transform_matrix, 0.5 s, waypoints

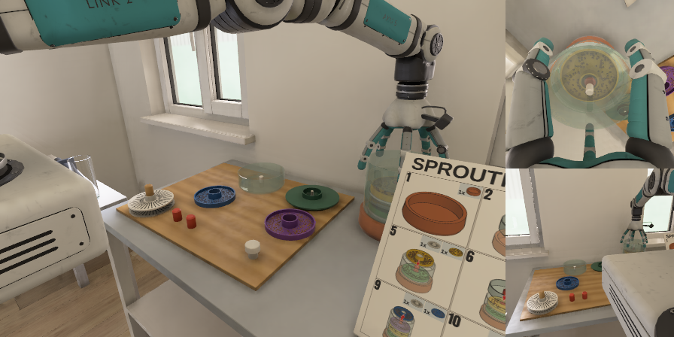R 786 -185 170, 0 0 -100, 0 100 0, 158, tips 0 -90 147, 84 -27 148, 52 72 147, -52 72 147, -85 -28 147. Base. Camera 81 -386 434, 67 64 -36, 67 -74 -6
matrix: -1.000 0.000 0.001 0.786 0.000 1.000 -0.002 -0.185 -0.001 -0.002 -1.000 0.170; gripper: 0.158; thumb: 0.000 -0.090 0.147; index: 0.084 -0.027 0.148; middle: 0.052 0.072 0.147; ring: -0.052 0.072 0.147; little: -0.085 -0.028 0.147
base: 0.000 0.000 0.000

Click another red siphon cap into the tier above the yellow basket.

matrix: -1.000 0.000 0.002 0.782 0.000 1.000 -0.003 -0.180 -0.002 -0.003 -1.000 0.216; index: 0.085 -0.028 0.147; middle: 0.053 0.072 0.147; ring: -0.052 0.072 0.146
